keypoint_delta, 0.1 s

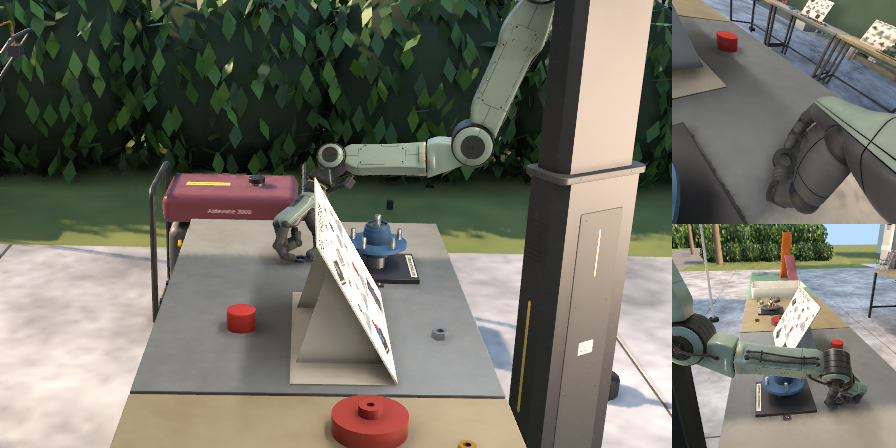R -58 812 2126, 14 96 -25, -88 0 -48, 15, tips 23 32 129, 23 79 131, 8 53 79, -13 49 71. Base. Camera 816, 1 32 95, 100 -3 0

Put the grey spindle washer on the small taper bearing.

R503477499489500492515500506t499505498i501492497m500501497r500501497 B500500500
